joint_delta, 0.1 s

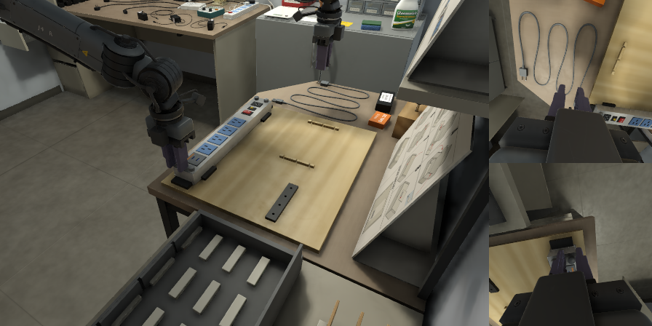R joints -36 11 -17 105 3 -67 107, 167 -195 59, 0 0 -100, -100 0 0, 22. L joints -15 -6 21 105 -24 -89 3, 322 322 142, 0 0 -100, 0 -100 0, 22. Torso joints 680. Base. Camera 616 -615 531, -41 66 -63, 86 51 -3

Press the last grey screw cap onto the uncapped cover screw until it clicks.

R497501500508502495500507 B500500500
